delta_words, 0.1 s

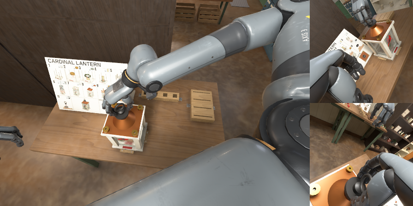R -127 467 269, -1 100 0, -96 -1 -27, 39, tips 17 19 124, 26 75 125, 6 74 125, -13 40 67. L -434 426 110, 0 100 -1, -60 -1 -80, 45, tips 17 -16 123, 26 -77 125, 6 -77 125, -13 -40 66. Base. Head -23 57. Camera 1593, 0 84 54, 100 0 0

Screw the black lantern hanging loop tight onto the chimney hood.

R near 1 close 10t500505500i499494500m500494500r500500500 L right 0t500500500i501500500m500500500r500500500 B500500500
